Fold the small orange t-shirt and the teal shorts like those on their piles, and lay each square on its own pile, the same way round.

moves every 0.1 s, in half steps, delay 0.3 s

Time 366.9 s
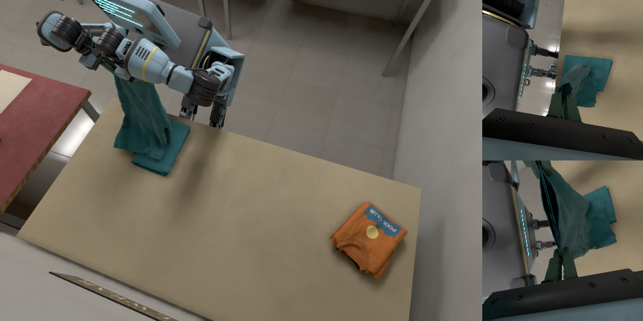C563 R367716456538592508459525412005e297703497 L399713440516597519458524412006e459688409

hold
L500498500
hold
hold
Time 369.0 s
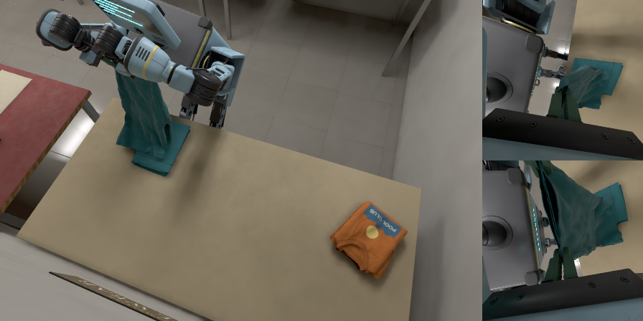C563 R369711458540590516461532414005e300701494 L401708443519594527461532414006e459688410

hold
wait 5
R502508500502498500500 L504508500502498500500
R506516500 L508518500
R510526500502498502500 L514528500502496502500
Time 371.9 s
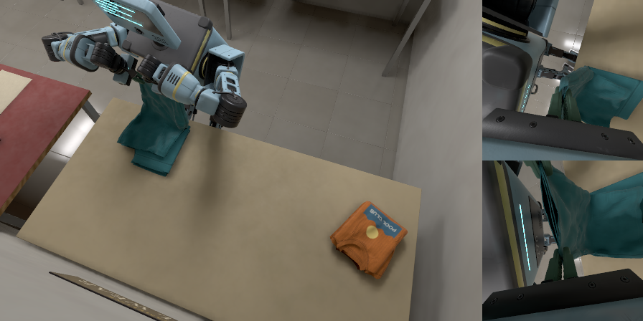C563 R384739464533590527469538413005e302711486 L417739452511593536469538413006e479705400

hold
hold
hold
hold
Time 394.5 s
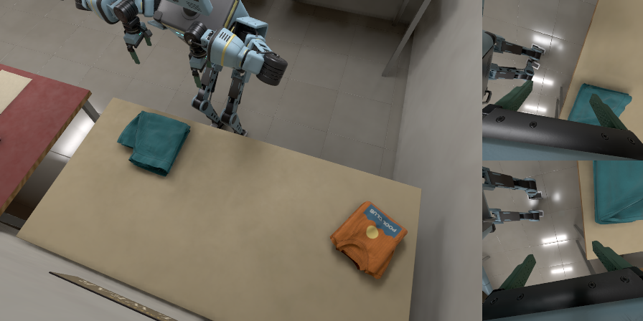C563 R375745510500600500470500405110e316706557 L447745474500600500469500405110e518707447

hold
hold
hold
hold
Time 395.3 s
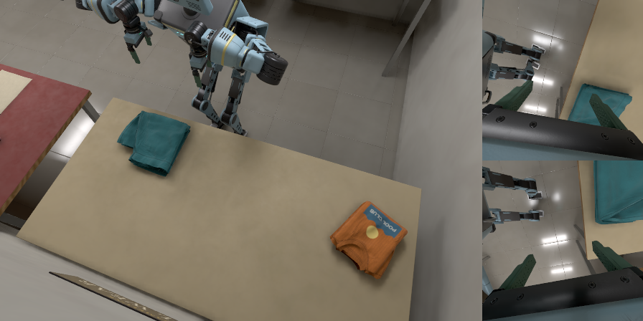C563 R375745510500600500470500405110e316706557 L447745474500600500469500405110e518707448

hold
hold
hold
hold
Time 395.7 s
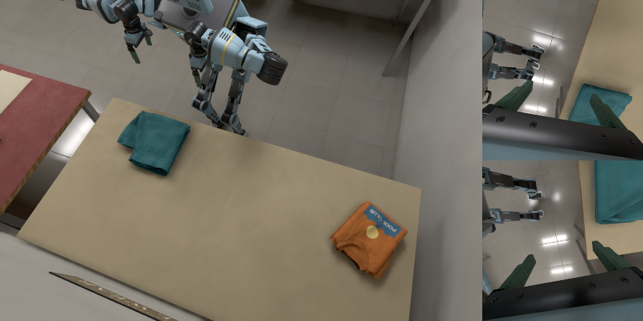C563 R375745510500600500470500405110e316706557 L447745474500600500469500405110e518707448

hold
hold
hold
hold
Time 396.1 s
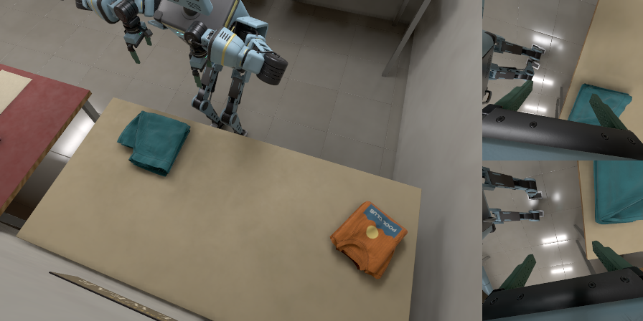C563 R375745510500600500470500405110e316706557 L447745474500600500469500405110e518707448

done
